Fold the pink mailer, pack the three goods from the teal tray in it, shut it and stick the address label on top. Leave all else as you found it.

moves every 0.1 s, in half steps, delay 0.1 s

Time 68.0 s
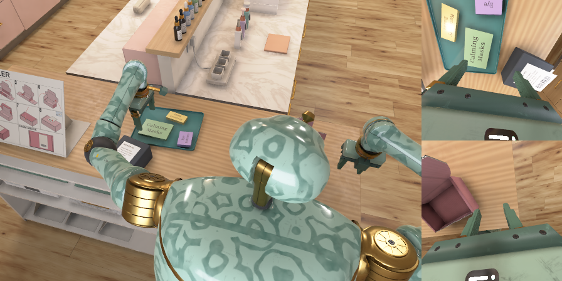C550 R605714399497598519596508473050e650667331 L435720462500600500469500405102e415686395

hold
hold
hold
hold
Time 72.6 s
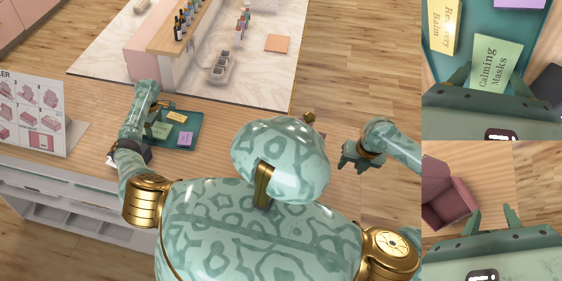C550 R604714399497598519596508473050e651667331 L438746473500600501469501405084e430693400

L512418481
L525416459497496500500
L540416437499492499500
L549420423499494499500
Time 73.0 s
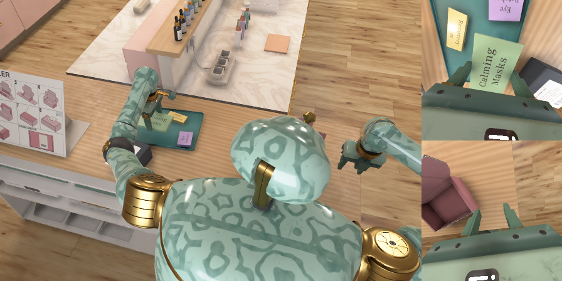C550 R604714399497598519596508473050e651667331 L442728467500600502471501404084e421690397

L552422415496494498500
L557422411496492498500e443428487
L559428411496492498500e455424492
L568434414496492498500
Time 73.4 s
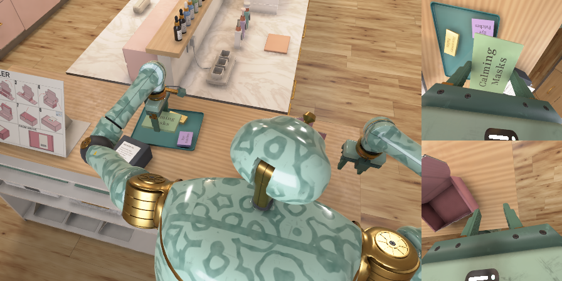C550 R604714399497598519596508473050e651667331 L452712451499600502476502403084e412681394

L582442418496492498500
L597456428496492498500
L608468440497492497500
L616482449497492497500
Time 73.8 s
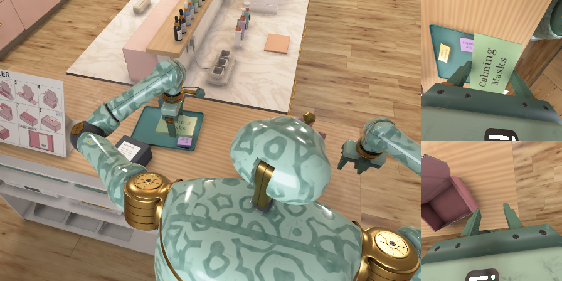C550 R604714399497598519596508473050e651667331 L473699432499600501482501402084e414667400

L621492455499494499500
L625498459499494499500
L623502463499492499500
L623510466499492499500e607500540
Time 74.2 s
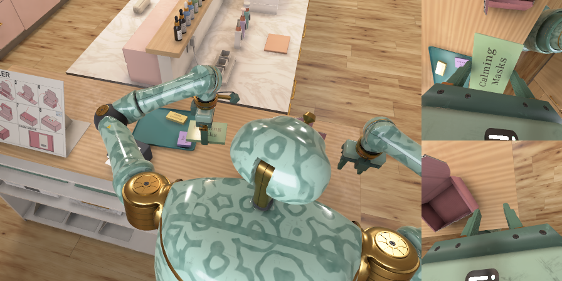C550 R604714399497598519596508473050e651667331 L496698423499600500487500401084e428664409

L625520471500492497500e615514531
L621536476501492499500e612528519
L617552480501494499500
L610564487500494497500
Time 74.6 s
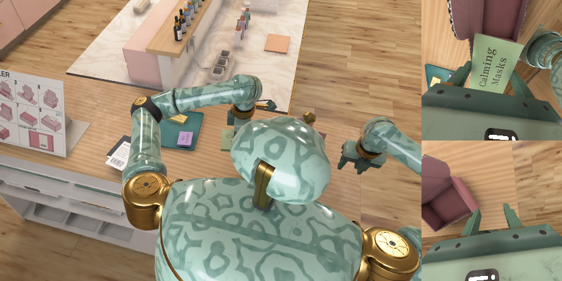C550 R604714399497598519596508473050e651667331 L523703417499600500493500400084e453666416

L604572492500492497500
L597576493501492499500e590564475
L589574494503494497500
L570558496503496497500
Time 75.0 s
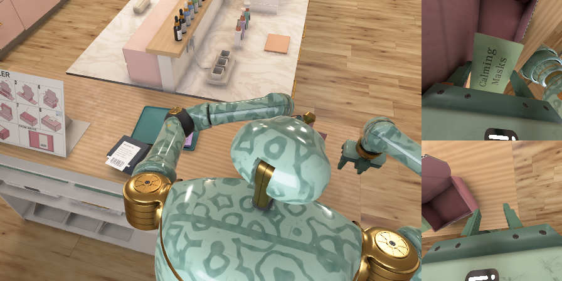C550 R604714399497598519596508473050e651667331 L545718414499600499499499400084e475677413

L547538495
L524520497501498499500
hold
hold
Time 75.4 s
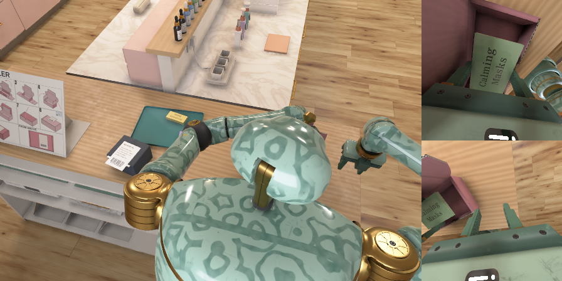C550 R604714399497598519596508473050e651667331 L556728414499600500501500400084e485684408

hold
L500522500
L500546500
L500560500500500497500
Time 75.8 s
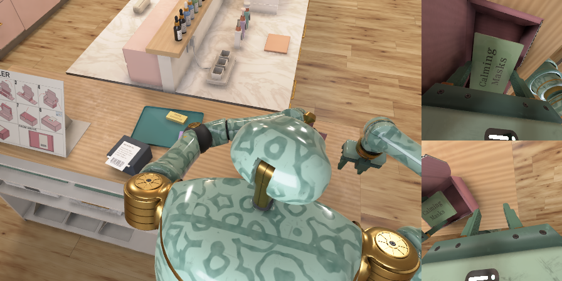C550 R604714399497598519596508473050e651667331 L557733414499600500501500400084e485687407

L499564499
L499558499e498540477
L500546500e502532479
L499534499500500500500
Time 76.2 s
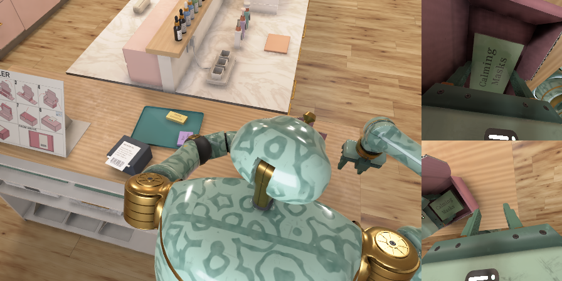C550 R604714399497598519596508473050e650667331 L557746414501600500501500400084e485696402

L499526499
L500514500
hold
hold
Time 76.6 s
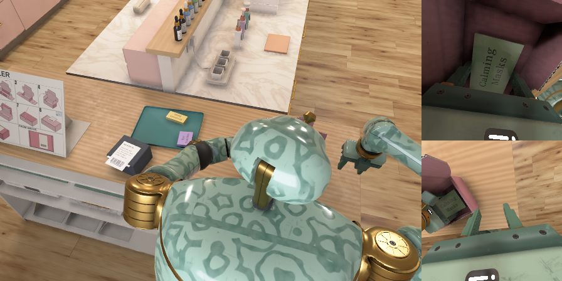C550 R604714399497598519596508473050e650667331 L557749414500600500501500400084e485698401

L499502499500500500510
hold
hold
L501494499
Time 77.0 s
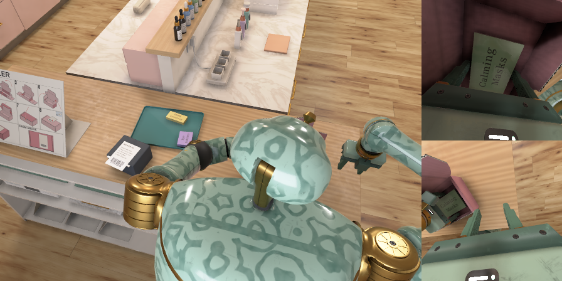C550 R604714399497598519596508473050e650667331 L557750414500600500501500400094e485698401

L500472500
L499444499
L499422499
L497410497
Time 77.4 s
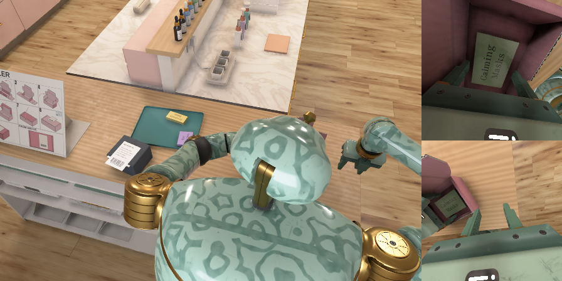C550 R604714399497598519596508473050e650667331 L557739414501600500501500400094e484692404

L485418495500498500500
L464440493501492499504
L430466485502484496500
L400488480502480496504e394502518
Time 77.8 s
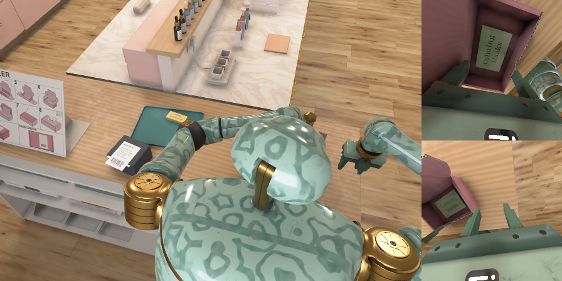C550 R605714399497598519596508473050e650667331 L548726412503600502507502400098e475684411

L381498479503476494500e376508507
L372500484503474494500e366504495
L370500494503474494500e362500482
L372500505503474494500e363498468
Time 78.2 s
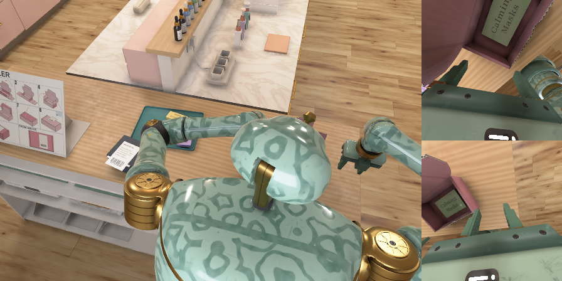C550 R604714399497598519596508473050e651667331 L521725409508600506526504404101e446685410

L370502518503472494500
L371502528503472494500
L374500536503472494500
L379500545505472493500
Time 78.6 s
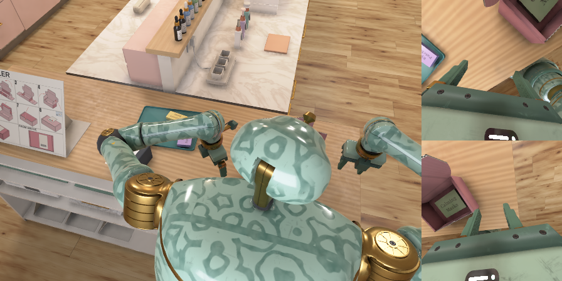C550 R604714399497598519596508473050e651667331 L497725414511599510544505410101e423684401

L391502564505472493500
L404504585505472493500
L424508604506472492500
L442510615507470493500
